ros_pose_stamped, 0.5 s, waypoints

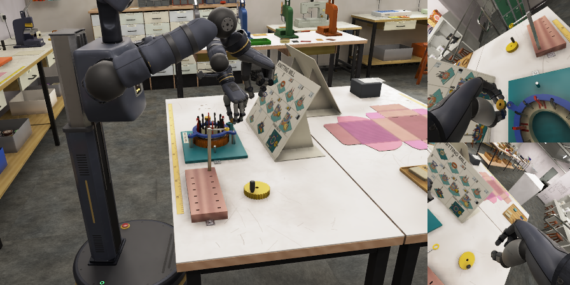R 546 -375 318, 0 0 -100, 91 42 0, 4, tips 15 33 125, 16 61 125, 6 43 74, -10 40 66, -21 39 59. L 483 -36 111, 0 1 -100, -60 80 1, 18, tips 14 -31 124, 24 -64 125, 6 -63 125, -10 -43 56, -22 -42 51. Base. Camera 480 -1386 629, -5 91 -41, 100 4 -3
right_pose: {position: {x: 0.5460, y: -0.3755, z: 0.3175}, orientation: {x: 0.537, y: 0.843, z: -0.001, w: 0.001}}
right_gripper: {position: 0.0041}
right_thumb: {thumb_x: 0.0150, thumb_y: 0.0329, thumb_z: 0.1247}
right_index: {index_x: 0.0157, index_y: 0.0608, index_z: 0.1255}
right_middle: {middle_x: 0.0064, middle_y: 0.0433, middle_z: 0.0740}
right_ring: {ring_x: -0.0101, ring_y: 0.0402, ring_z: 0.0658}
right_little: {little_x: -0.0212, little_y: 0.0395, little_z: 0.0593}
left_pose: {position: {x: 0.4831, y: -0.0357, z: 0.1113}, orientation: {x: -0.315, y: 0.949, z: 0.003, w: 0.002}}
left_gripper: {position: 0.0178}
left_thumb: {thumb_x: 0.0143, thumb_y: -0.0310, thumb_z: 0.1240}
left_index: {index_x: 0.0239, index_y: -0.0641, index_z: 0.1250}
left_middle: {middle_x: 0.0060, middle_y: -0.0634, middle_z: 0.1248}
left_ring: {ring_x: -0.0103, ring_y: -0.0431, ring_z: 0.0556}
left_little: {little_x: -0.0220, little_y: -0.0418, little_z: 0.0506}
base: {forward: 0.0000, left: 0.0000, turn_left: 0.000}

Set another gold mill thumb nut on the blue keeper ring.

right_pose: {position: {x: 0.5460, y: -0.3745, z: 0.3181}, orientation: {x: 0.537, y: 0.843, z: -0.001, w: 0.001}}
right_gripper: {position: 0.0043}
right_thumb: {thumb_x: 0.0150, thumb_y: 0.0323, thumb_z: 0.1248}
right_index: {index_x: 0.0150, index_y: 0.0612, index_z: 0.1255}
right_middle: {middle_x: 0.0064, middle_y: 0.0432, middle_z: 0.0740}
right_ring: {ring_x: -0.0102, ring_y: 0.0408, ring_z: 0.0650}
right_little: {little_x: -0.0215, little_y: 0.0396, little_z: 0.0587}
left_pose: {position: {x: 0.4820, y: -0.0439, z: 0.0929}, orientation: {x: -0.305, y: 0.952, z: 0.001, w: 0.001}}
left_gripper: {position: 0.0032}
left_thumb: {thumb_x: 0.0152, thumb_y: -0.0402, thumb_z: 0.1219}
left_index: {index_x: 0.0229, index_y: -0.0578, index_z: 0.1232}
left_middle: {middle_x: 0.0059, middle_y: -0.0602, middle_z: 0.1237}
left_ring: {ring_x: -0.0105, ring_y: -0.0434, ring_z: 0.0555}
left_little: {little_x: -0.0215, little_y: -0.0413, little_z: 0.0509}
